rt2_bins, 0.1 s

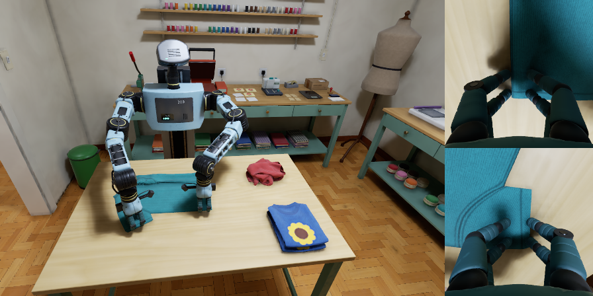R 637 -161 17, 0 0 -100, 88 47 0, 24, tips 18 -20 131, 19 20 131, -19 20 131, -19 -20 131. L 579 119 16, 0 0 -100, -100 1 0, 24, tips 19 19 131, 19 -20 131, -19 -20 131, -19 20 131. Base. Camera 1333 63 788, -84 14 -53, 14 99 4

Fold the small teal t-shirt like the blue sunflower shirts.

0 128 128 128 128 128 128 200 128 128 128 128 127 128 128 128 128 128 128 128 128 128 128 128 128 128 200 128 128 128 128 128 128 128 129 128 128 128 128 128 128 128
